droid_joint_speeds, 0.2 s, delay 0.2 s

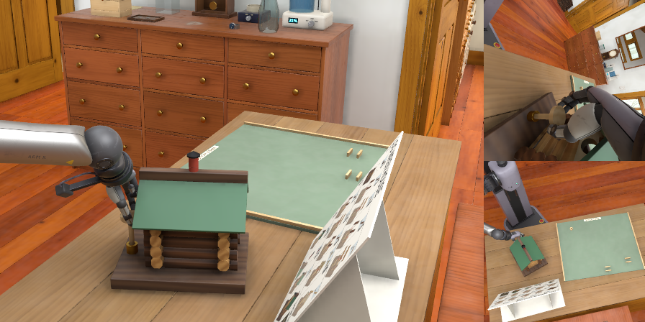R joints 119 69 50 103 -47 -52 -89, 473 -201 105, 28 3 -96, -10 99 0, 32, tips 12 16 105, 20 60 106, 5 60 105, -8 36 47. Torso joints 731. Base. Camera 610 -1246 643, 6 92 -38, 100 -6 2

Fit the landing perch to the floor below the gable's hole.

[0.00, 0.00, 0.00, 0.00, 0.00, 0.00, 0.00, 0.47, 0.000, -0.017, 0.001, 0.000, 0.021, 0.000, -0.003, 0.016, 0.000, 0.000, 0.000, 0.000, 0.000, 0.000, 0.000, 0.00]
